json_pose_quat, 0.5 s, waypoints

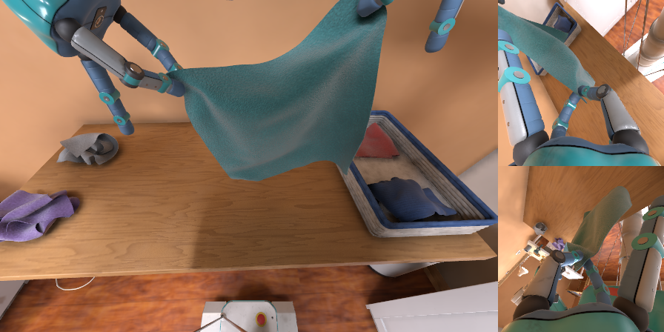R 380 -108 334, 1 49 -87, -100 -1 -1, 0, tips 0 -5 121, 98 0 106, 0 9 122, -97 0 107. L 348 78 267, 0 -67 -74, -100 0 0, 0, tips 0 3 120, 98 0 107, 0 -8 121, -99 0 106. Base. Head 0 48. Camera 155 0 353, 67 0 -74, 0 -100 0
{"right": {"position": [0.380, -0.108, 0.334], "rotation": [0.184, -0.688, 0.680, 0.175], "gripper": 0.000, "thumb": [0.000, -0.005, 0.121], "index": [0.098, 0.000, 0.106], "middle": [0.000, 0.009, 0.122], "ring": [-0.097, 0.000, 0.107]}, "left": {"position": [0.348, 0.078, 0.267], "rotation": [0.257, 0.661, -0.658, 0.255], "gripper": 0.000, "thumb": [0.000, 0.003, 0.120], "index": [0.098, 0.000, 0.107], "middle": [0.000, -0.008, 0.121], "ring": [-0.099, 0.000, 0.106]}, "base": [0.000, 0.000, 0.000], "head": [0.001, 0.838]}

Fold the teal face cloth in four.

{"right": {"position": [0.361, -0.114, 0.305], "rotation": [0.138, -0.699, 0.690, 0.130], "thumb": [0.000, 0.002, 0.117], "index": [0.099, 0.000, 0.106], "middle": [0.000, -0.002, 0.116], "ring": [-0.098, 0.000, 0.106]}, "left": {"position": [0.351, 0.096, 0.289], "rotation": [0.152, 0.692, -0.689, 0.152], "thumb": [0.000, -0.002, 0.117], "index": [0.099, 0.000, 0.106], "middle": [0.000, 0.002, 0.116]}, "head": [0.002, 0.838]}
